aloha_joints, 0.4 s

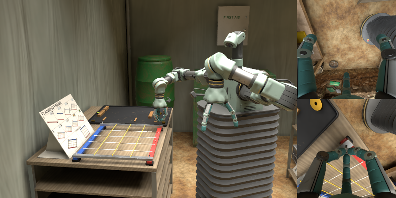R joints 57 80 -66 127 -132 104 110, 339 -391 81, 0 0 -100, 10 99 0, 7, tips 0 -11 146, 10 6 146, -10 6 146. L joints 119 72 -91 107 -132 148 -111, 383 416 327, 0 0 -100, 0 -100 0, 142, tips 0 82 147, 71 -41 147, -71 -41 147. Torso joints 356. Base. Camera 981 1462 743, -28 -92 -26, -95 30 -2
[2.082, 1.251, -1.585, 1.873, -2.308, 2.579, -1.934, 1.00, 0.000, 0.082, 0.147, 0.071, -0.041, 0.147, -0.071, -0.041, 0.147, 0.987, 1.396, -1.146, 2.220, -2.310, 1.815, 1.912, 0.05, 0.000, -0.011, 0.146, 0.010, 0.006, 0.146, -0.010, 0.006, 0.146, 0.356, 0.000, 0.000, 0.000]

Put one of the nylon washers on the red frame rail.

[2.082, 1.251, -1.585, 1.873, -2.308, 2.579, -1.934, 1.00, 0.000, 0.082, 0.147, 0.071, -0.041, 0.147, -0.071, -0.041, 0.147, 0.934, 1.385, -1.164, 2.202, -2.332, 1.746, 1.943, 0.00, 0.000, -0.003, 0.142, 0.001, 0.000, 0.140, 0.001, 0.000, 0.140, 0.356, 0.000, 0.000, 0.000]
